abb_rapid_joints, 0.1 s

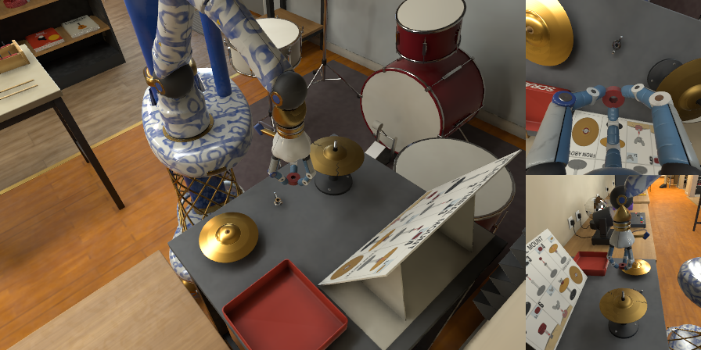R joints -30 21 -2 110 2 50 -67, 431 200 155, -1 0 -100, -6 100 0, 28, tips 0 -21 146, 18 11 146, -20 11 146. Torso joints 504. Base. Camera 1015 -16 824, -67 16 -72, 33 94 -9
MoveAbsJ [-29.8,20.6,-2.1,109.5,1.5,50.3,-66.7], vmax, fine, tool0;
g_MoveTo 27.8;
Set_thumb [0.0,-21.3,146.2];
Set_index [18.3,11.1,146.2];
Set_middle [-20.1,11.1,146.2];
Set_torso [504.1];
Set_base [0.0,0.0,0.0];

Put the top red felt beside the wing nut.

MoveAbsJ [-30.1,25.5,-3.8,112.2,2.6,42.7,-68.7], vmax, fine, tool0;
g_MoveTo 12.8;
Set_thumb [0.0,-12.1,142.6];
Set_index [6.3,4.3,140.2];
Set_middle [-7.5,4.7,140.8];
